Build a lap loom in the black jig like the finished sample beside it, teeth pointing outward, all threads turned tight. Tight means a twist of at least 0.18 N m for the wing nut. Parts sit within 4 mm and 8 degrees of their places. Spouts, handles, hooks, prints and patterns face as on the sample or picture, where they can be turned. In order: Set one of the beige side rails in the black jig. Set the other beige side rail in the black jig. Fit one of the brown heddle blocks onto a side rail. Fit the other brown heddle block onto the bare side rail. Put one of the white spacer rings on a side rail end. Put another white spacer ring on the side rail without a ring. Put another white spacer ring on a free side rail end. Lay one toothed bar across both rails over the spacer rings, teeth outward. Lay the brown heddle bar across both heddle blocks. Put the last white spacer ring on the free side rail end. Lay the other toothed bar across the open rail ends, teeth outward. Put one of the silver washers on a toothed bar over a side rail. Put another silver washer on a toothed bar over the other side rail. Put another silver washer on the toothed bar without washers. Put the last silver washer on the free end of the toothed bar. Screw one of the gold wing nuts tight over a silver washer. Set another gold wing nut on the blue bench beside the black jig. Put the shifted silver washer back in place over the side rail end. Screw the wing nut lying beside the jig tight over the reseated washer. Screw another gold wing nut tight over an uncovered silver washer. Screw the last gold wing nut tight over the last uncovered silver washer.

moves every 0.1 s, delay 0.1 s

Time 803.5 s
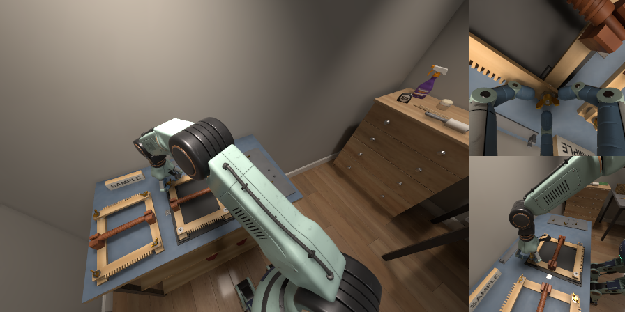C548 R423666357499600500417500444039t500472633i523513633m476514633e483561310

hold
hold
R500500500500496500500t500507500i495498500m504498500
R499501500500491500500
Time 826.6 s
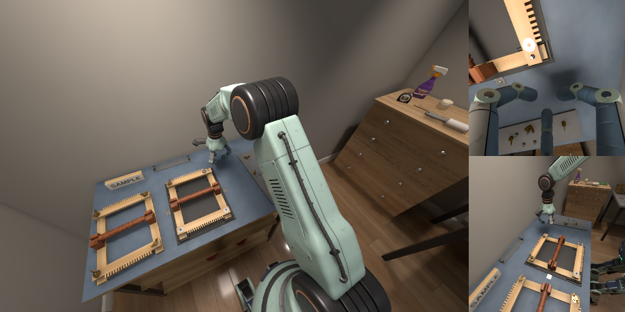C548 R482654387500600500533500594032t500476632i521512633m480512632e513545320

R546500524501478500500
R546501524500478499500
R546504524500478499500
R545509523500479500500
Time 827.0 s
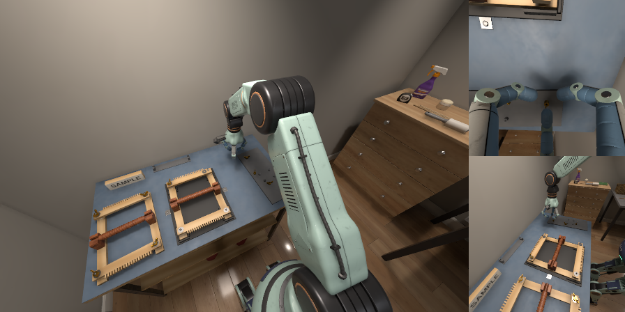C548 R502654397500600501500499600032t500476632i521512633m480512632e522546325

R537515519500482500500
R527522514501487500500
R515524508501492500500
R506522502
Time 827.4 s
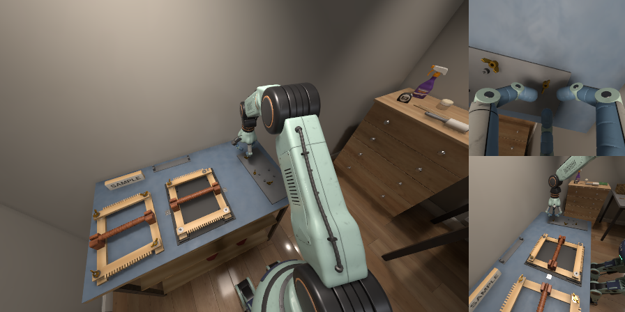C548 R516662404499600501477499597032t500476632i521512633m480512632e529552331

R501515500
hold
R500501500
hold
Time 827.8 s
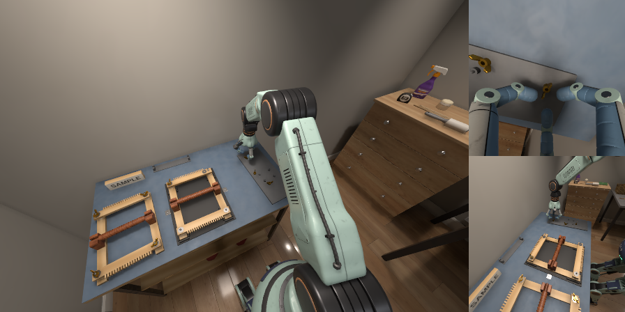C548 R517667405499600501476499597032t500476632i521512633m480512632e529556333

hold
R500505500
R500510500
R500515500500500499500
R500516500
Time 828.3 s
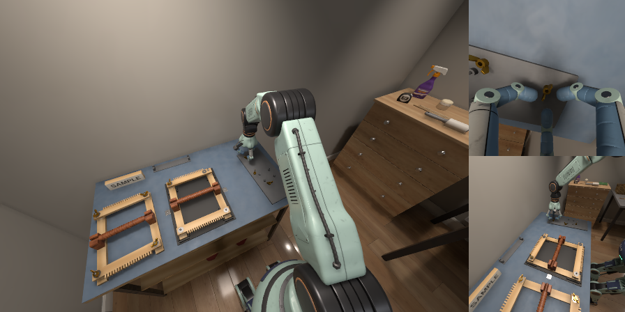C548 R517669405499600501476499597032t500476632i521512633m480512632e529557334

R500514500
R500510500
R500505500
R500502500500499500500
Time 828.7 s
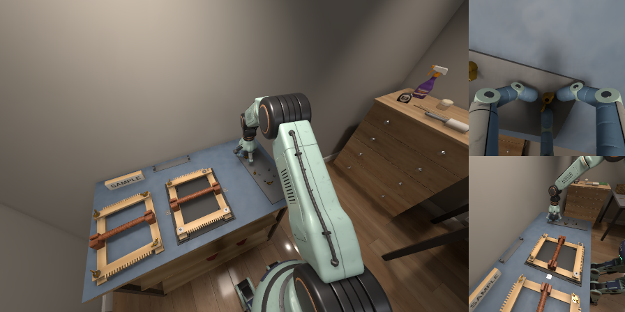C548 R517675405500600501476499597032t500476632i521512633m480512632e529560336

hold
hold
Rt500504500i495497499m504497500
hold
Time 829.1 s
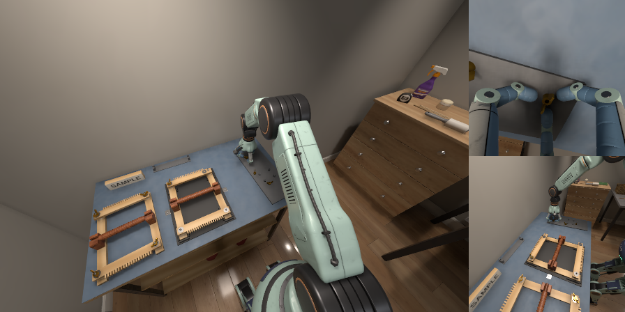C548 R517675405500600501475499597031t500476632i521512633m480512633e529561336

Ri495498500m504497500
Rt500503500i496498500m504498500
Rt500503500i496498500m504498500
Rt500503500i496497500m505498500
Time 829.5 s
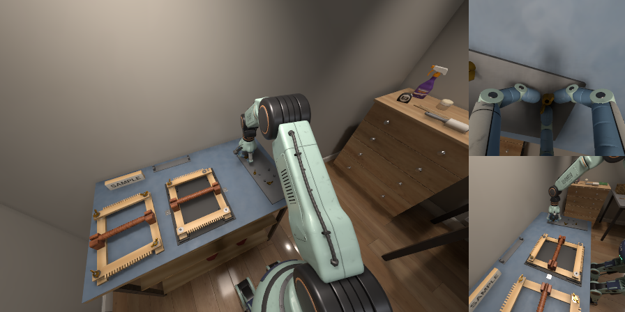C548 R517675405500600501475499597020t500481632i515509632m485509633e529561336

Rt500504500i496497500m504498500
Rt500504500i496498500m504497500
Rt500504500i496498500m504497500
Rt500499500i499499499m501499499
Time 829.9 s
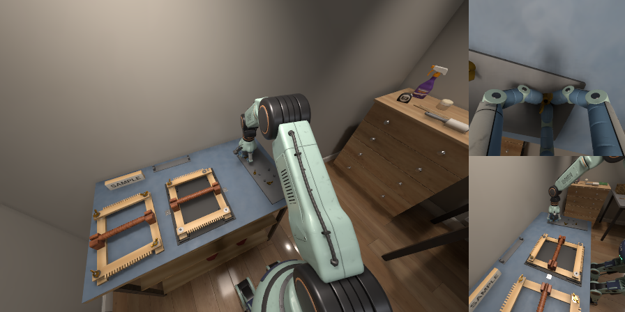C548 R517675405500600501475499597012t500485633i511507633m489506633e529561336

Rt500501498i497497497m503498497
Rt500504497i494496495m506497495
R500499500t500506496m507496495
R500494500t500505497m506497496
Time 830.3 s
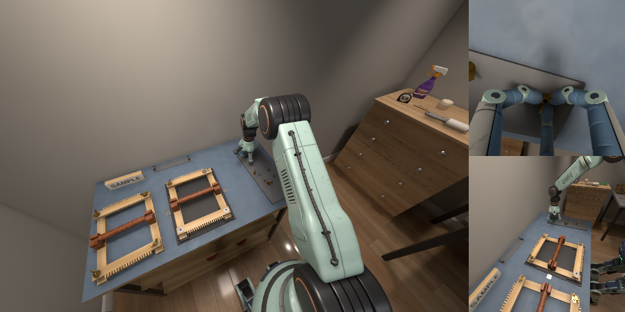C548 R517675405500600501475499597010t500485632i510506632m490506632e529561336

R500487500i494496496m506496496
R500477500t500505498i494495496m505496496
R499471500
R497469499499496500500
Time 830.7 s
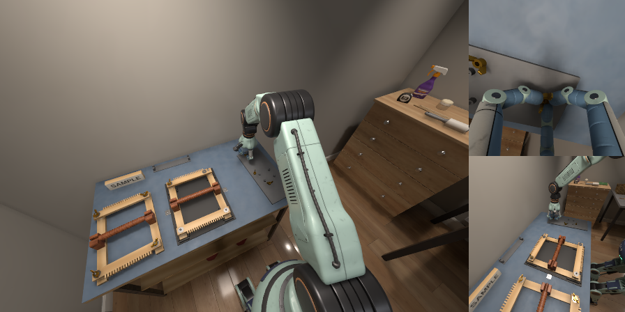C548 R517668405500600501475499597009t500485632i510506632m491506632e529557334

R494472497499489500500
R489477494500479500500
R484483491500470500500
R480490489499463500500
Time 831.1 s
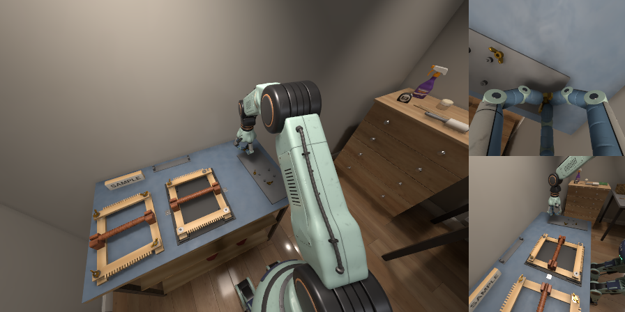C548 R514657403500600501454499589009t500485632i510506632m491506632e529550330

R477494488499458500500
R476498487500456500500
R476499487500455501500
R476500487499455500500
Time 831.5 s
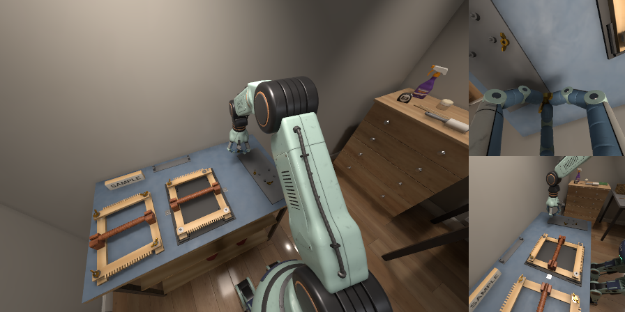C548 R504655398500600501410500545009t500485632i510506632m491506632e524547326

R477500487499455500500
R477500487500455500500t500505497i495494495m505496497
R476500487500455501500
R476500487500455501500
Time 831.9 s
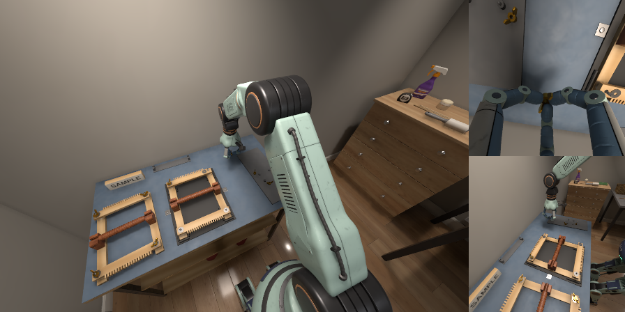C548 R494655392500600501402500479009t500485632i510506632m491505632e520546324

R476499487500455500500
R477499487500456500500
R477500487500456500500
R477500487500456500500
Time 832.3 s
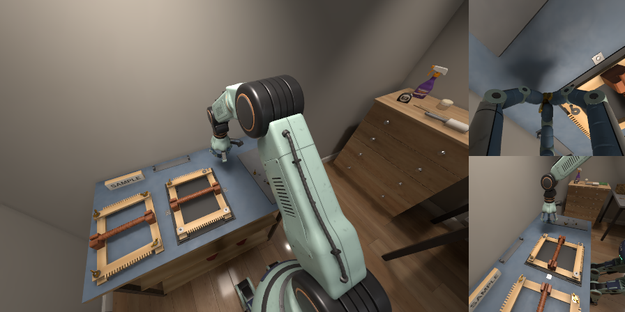C548 R483655386500600501436501423009t500485632i510506632m491505632e515544321

R476500487500455500500
R476500487499455500500
R477501487499456501500
R480502489500462501500
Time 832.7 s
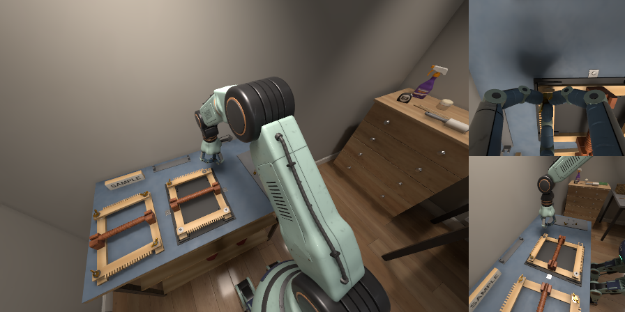C548 R473655381500600500497500400009t500485632i510506632m491505632e510544318

R484504491500469501500
R490508494500479500500
R495510497500489500500
R498507499500496500500
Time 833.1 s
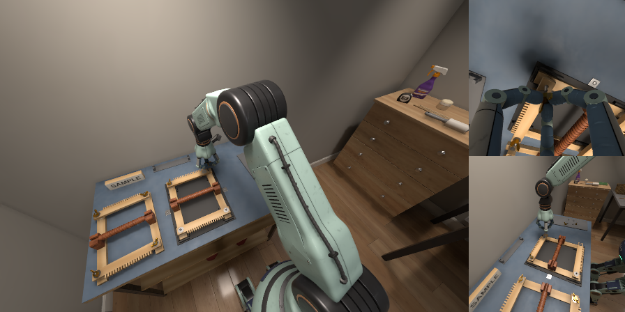C548 R467657377500600500537501407009t500485632i510506632m491505632e507545317

hold
hold
hold
R500493500
R501486500
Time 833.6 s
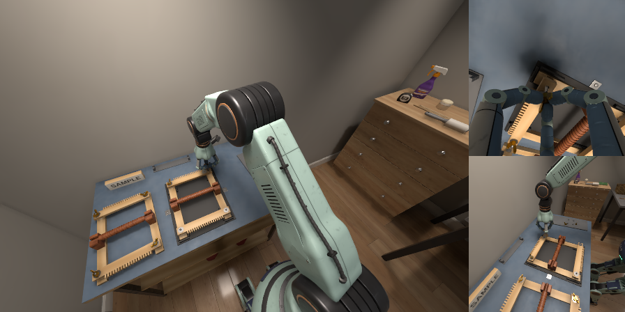C548 R467658377499600500538501408009t500485632i510506632m491505632e506546317

R505482502500503500500i495494495m503496497
R510483504500507500500
R518487508501512499500
R525492511501516499500
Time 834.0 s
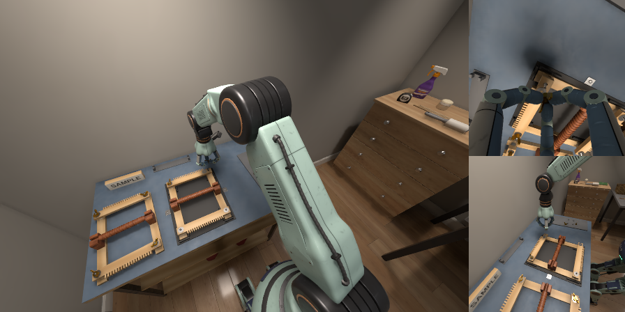C548 R469652378499600501534501406009t500485632i510506632m491505632e509543316

R529498513500520499500
R530503514500521498500
R528509512500518498500
R522516509500515499500
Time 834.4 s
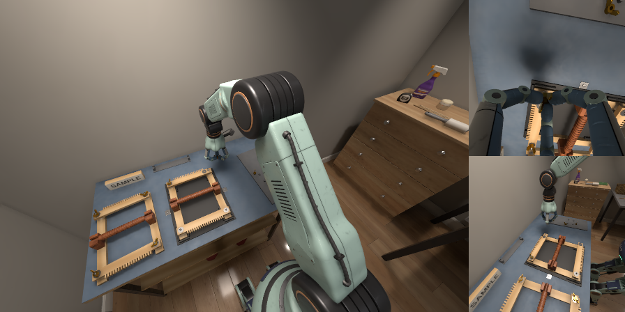C548 R480650383501600501507501400009t500485632i510506632m491505632e514542317

R515524506501510499500
R508530504501505499500
R503537502
R500540501500501500500
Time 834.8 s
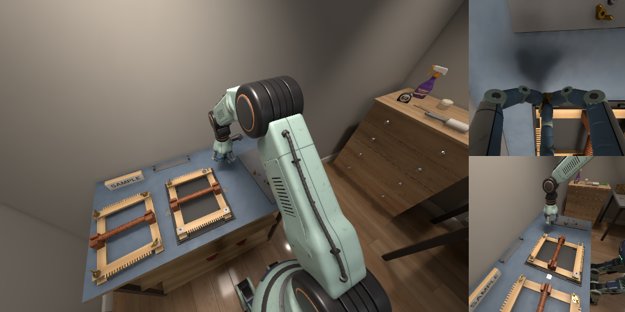C548 R488660386503600501491501400009t500485632i510506632m491505632e515546322

R500534499
R500524499
R500517500
R500512500
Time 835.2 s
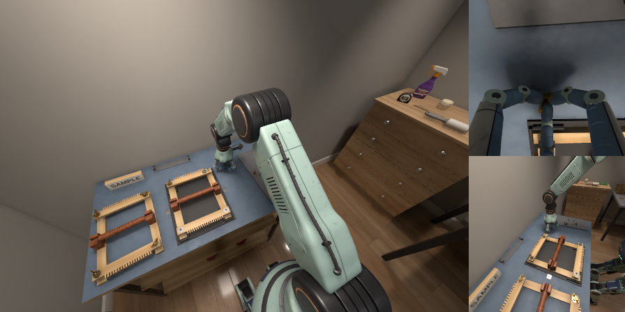C548 R488674386503600501490501401009t500485632i510506632m491505632e513554327

R500505500
hold
hold
R500500500t500503499i498497498m501498499
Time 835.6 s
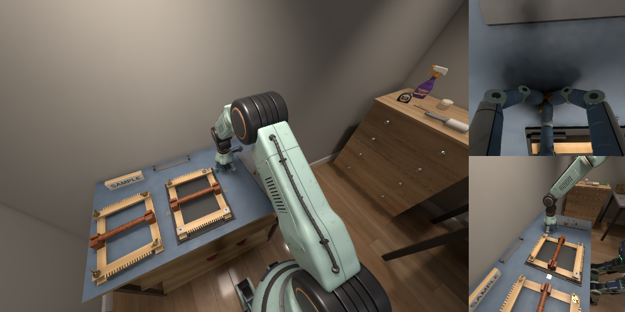C548 R488677386503600501490501400009t500485632i510506632m491505632e512556328

Rt500499500i499500500m501500500
Rt500498500i502501500m498501500
Rt500496500i504502500m496502500
Rt500490500i510506500m489507500
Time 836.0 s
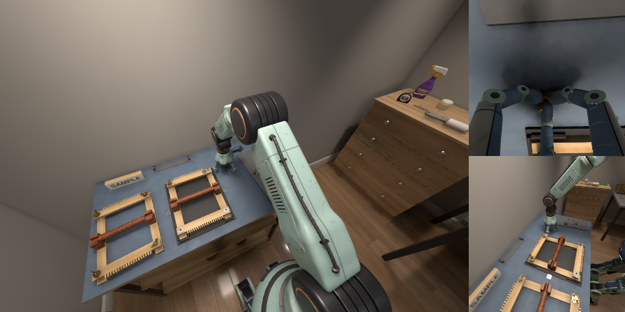C548 R488677386503600501490501400012t500483632i511507633m490506633e512556328

Ri510506500m489506500
Rt500496500i507504500m492504500
Rm497502500
hold
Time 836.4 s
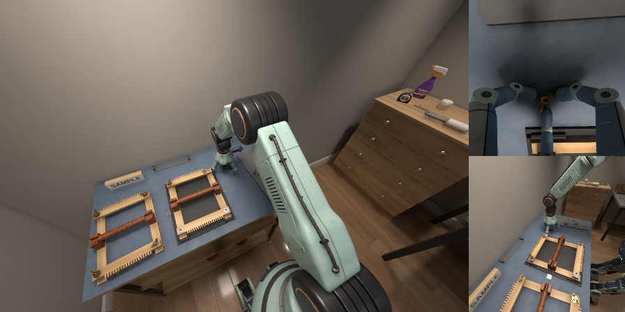C548 R488677386503600501490501400032t500476632i521512632m479512633e512556328

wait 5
R500496500
R500489500
R500478500
R499467500
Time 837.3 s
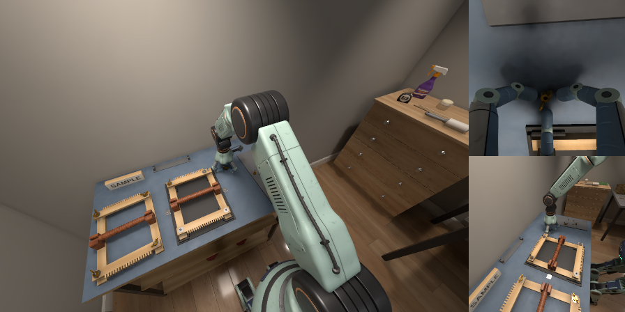C548 R488675386503600501490501400032t500476632i521512632m479512633e513554327

R494463497
R486466494
R475475489500500501500
R463486484
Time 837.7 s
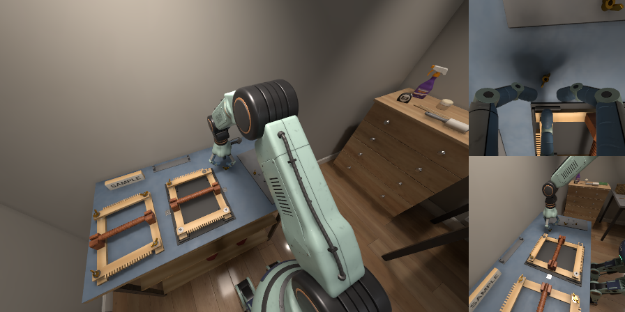C548 R485661385503600501490502400032t500476632i521512632m479512633e514546322

R457494481499500502500
R456499481
R466503485500500502500
R478508491
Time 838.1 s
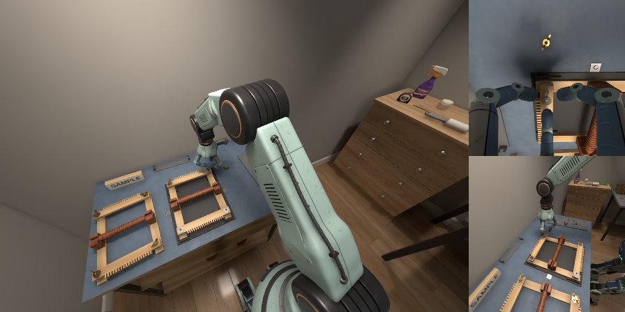C548 R468657377501600501490501400032t500476632i521512632m479512633e507545317

R489509495
hold
hold
hold
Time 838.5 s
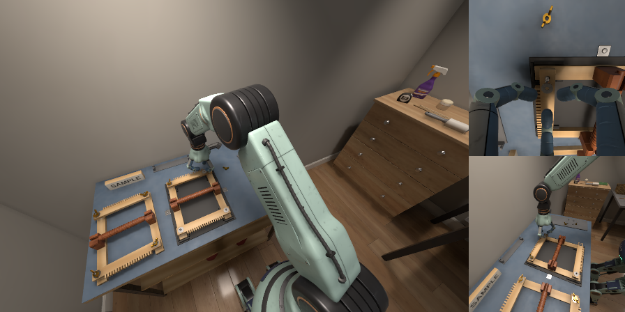C548 R462660375499600501490501400032t500476632i521512632m479512633e504547316

R500505500t500502499i498499499m502499499
R500510500t500504499i496497498m504497498
R500514500499499500500t500502500i499499500m501499500
R500515500t500502500i497498499m503498499
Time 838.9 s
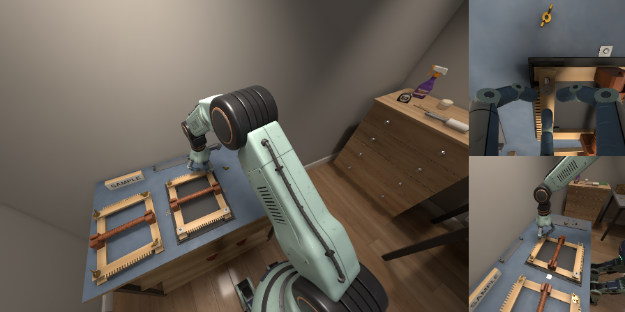C548 R462662375499600501490501400029t500478632i520511632m481511632e503548317

R500514500t500499501i501501501m499500501
R500510500i500500501
Ri501501501
hold
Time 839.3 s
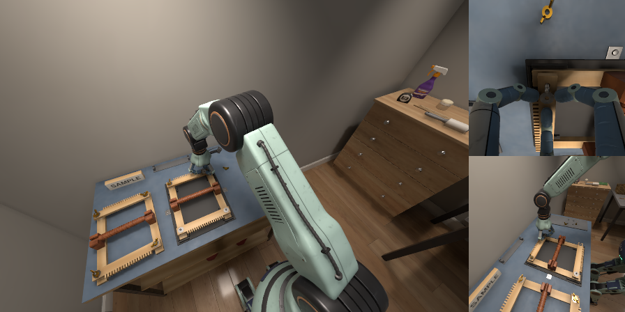C548 R462667375499600500491500400027t500478632i519510632m482510632e502552319

hold
Rt500505500i496498500m504498500
hold
Rt500505500m504498500
Rt500504500i496498500m504498500
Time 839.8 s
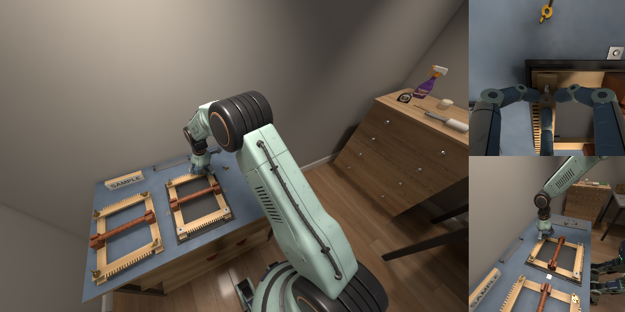C548 R462667375499600500491500400022t500482633i517510632m483509632e502552319

Rt500503500i496498500m504498500
Rt500504500i496498500m504498500
R500501500t500500499i499499499m501499499
Rt500502498i496498497m504498497
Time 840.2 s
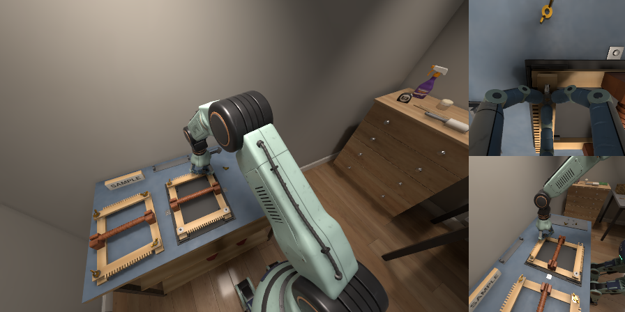C548 R462667375499600500491500400015t500485633i514508633m486508633e502552319

Rt500502497i495497496m505497496
hold
R500499500
R500496500
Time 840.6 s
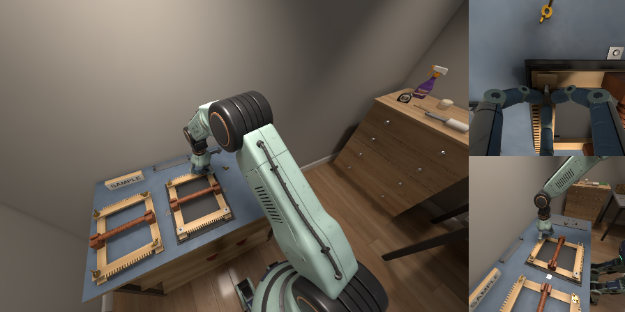C548 R462667375499600500491500400016t500484632i514508633m486507633e502552319

R501491501
R501486501
R503484501
R506483503
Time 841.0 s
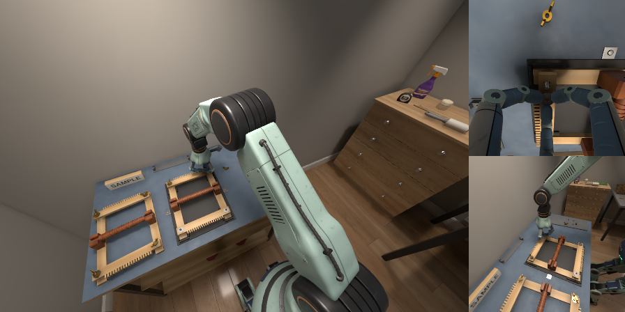C548 R462663375499600500491500400016t500484632i514508633m486507633e503550318

R509488504
R511496505
R509501504
hold
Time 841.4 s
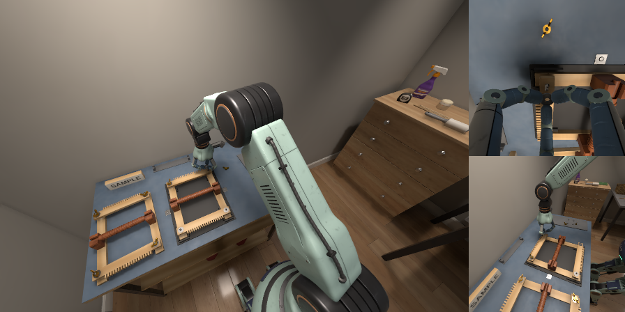C548 R466659377499600500491500400016t500484632i514508633m486507633e506547317

hold
R500500500
hold
R500503501
R500507501
R500509501
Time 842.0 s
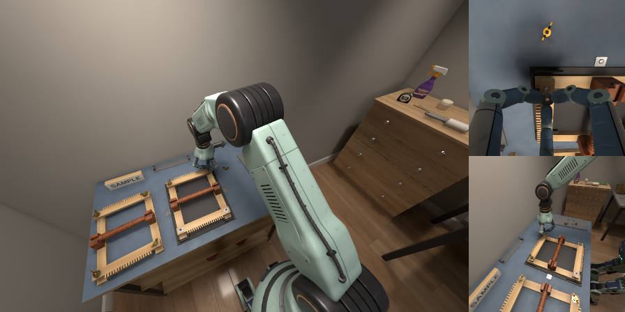C548 R466660377499600500491500400016t500484632i514508633m486507633e506547318

R500508500
R500507500
R500507500
R500505500
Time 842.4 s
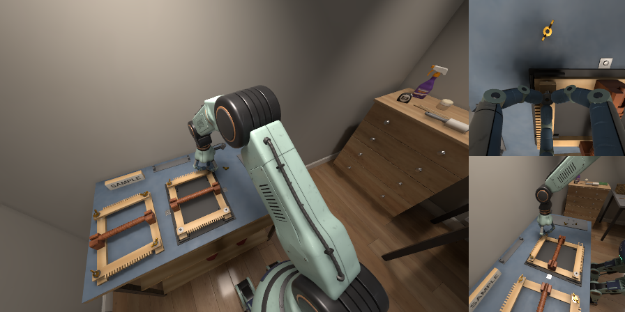C548 R466663377499600500491500400016t500484632i514508633m486507633e505549319

hold
hold
hold
R500503500
R500506500
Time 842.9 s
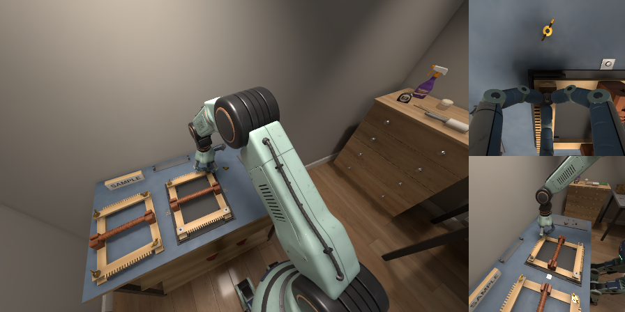C548 R466665377499600500491500400016t500484632i514508633m486507633e505550319

R500507500
R500506500
Rt500502500
hold
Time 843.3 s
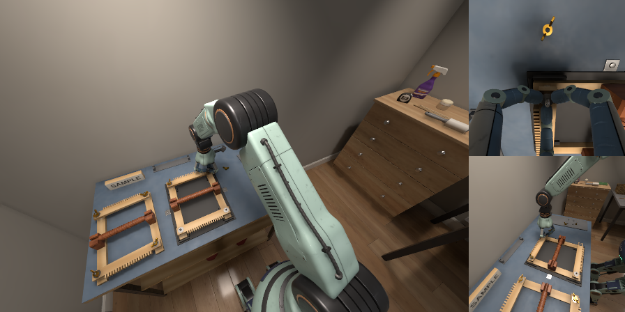C548 R466667377499600500491500400016t500484632i514508633m486507633e505551320

hold
R500501500t500501499i497499498m503499498
Rt500500499i499500500m500501500
Rt500498500i502501500m498501500
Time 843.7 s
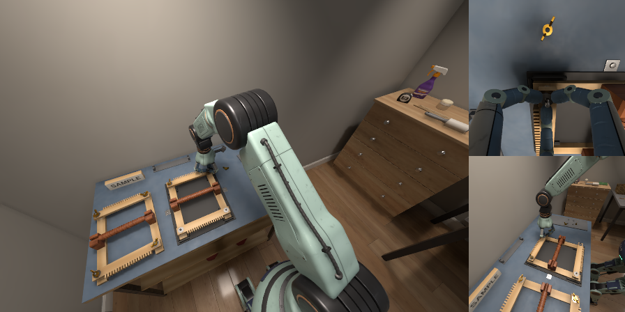C548 R466667377499600500491500400016t500484633i514508633m486507633e504551320

Rt500495500i504502500m496502500
Rt500492500i508504500m492504500
Rt500492500i508505500m493504500
Rt500494500m496503500
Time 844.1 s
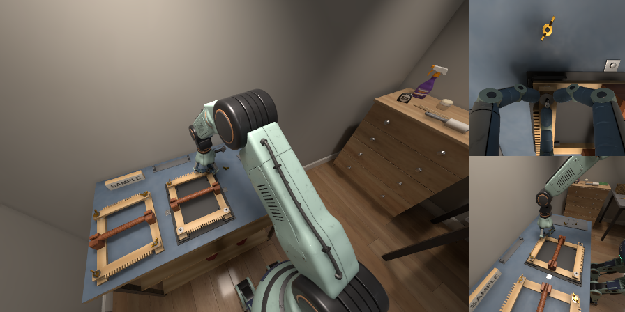C548 R466668377499600500491500400026t500478632i519510632m482510632e504551320

Ri502502500
R500496500t500500501i500501501
R500490500m500501501
R503483501t500502500i499499500
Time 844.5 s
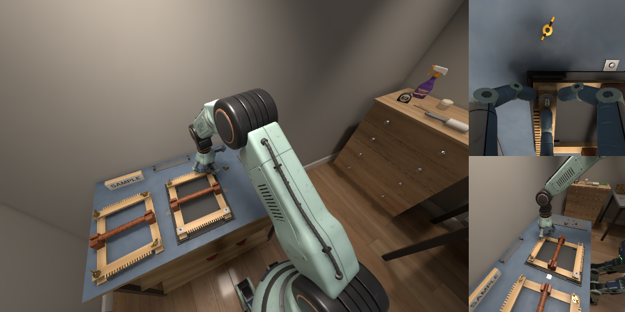C548 R466666377499600500491500400034t500475633i522513632m479512632e505551320

R506478503i499499500
R516480507
R528485513
R536494517
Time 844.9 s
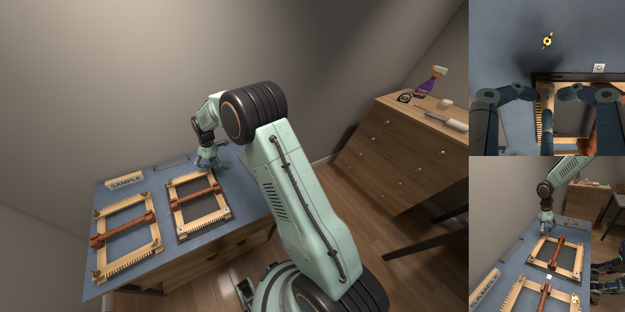C548 R472658379499600501491500400032t500476633i521512633m479513633e508546318

R538503517
R533513514
R523522510
R513525506
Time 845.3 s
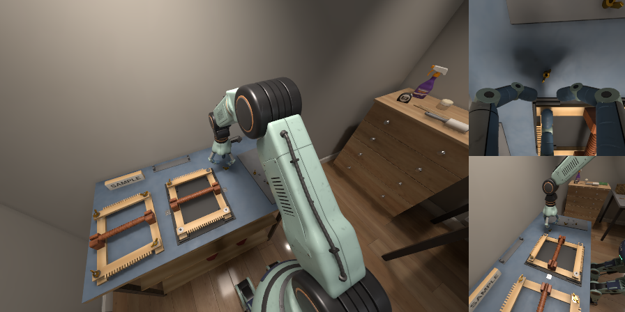C548 R486661386499600500491500400032t500476633i521512633m479513633e515546322

R505522503
R501514501501500500500
R500506500
hold
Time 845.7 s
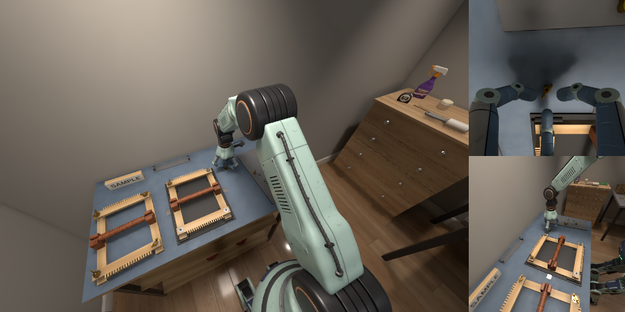C548 R488669387499600501491501400032t500476633i521512633m479513633e515551325

hold
R499505499
R499510499500500499500
R499514500
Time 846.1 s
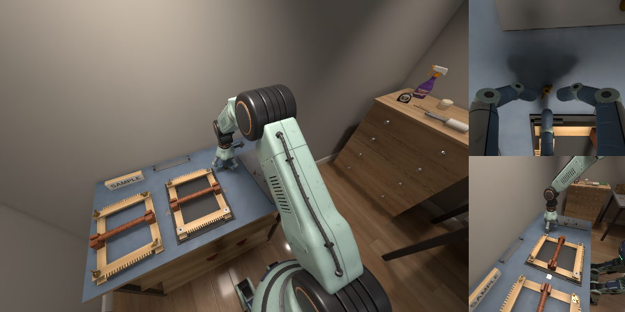C548 R488670387499600501491501400032t500476633i521512633m479513633e515551326

R499515500
R500514500
R500510500
R500505500
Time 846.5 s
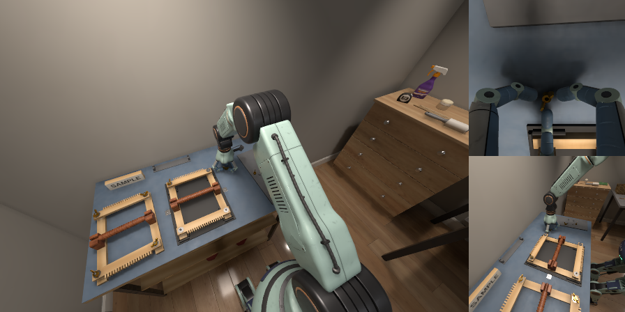C548 R488676387500600501491501400032t500476633i521512633m479513633e514555328

hold
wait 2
Rt500504500i496497500m505497500
hold
Rt500504500i496498500
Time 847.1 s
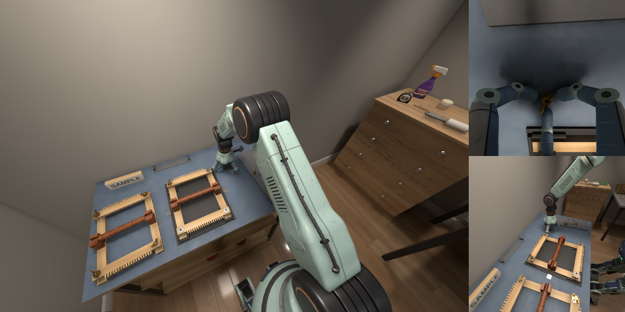C548 R488677387500600501491501400031t500477632i520512633m480512633e514556328

Rt500503500i495498500m505497499
Rt500503500i495498500m505497500
Rt500503500i496497500
Rt500504500i496497500m504497500
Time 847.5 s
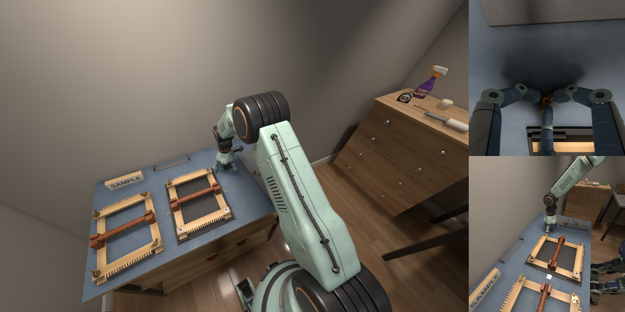C548 R488677387500600501491501400019t500482633i515509633m486509633e514556328

Rt500504500i496497500m505497500
Rt500504500i495498500m505497500
Rt500499500i499500500m502498500
Rt500502498i497498497m503498497
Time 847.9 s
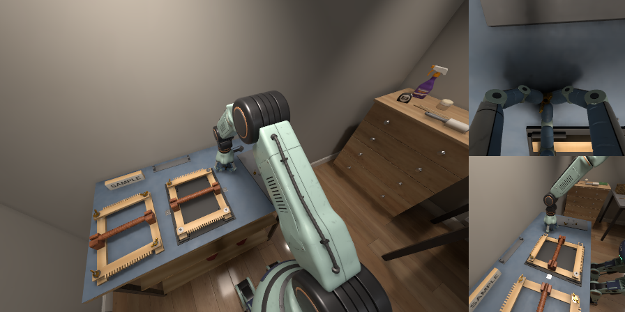C548 R488677387500600501491501400010t500485633i511506633m490506634e514556328

Rt500504497i495496495m505496495
Rt500506496i493495494m507496493
Rm506496495
R500497500i494496496
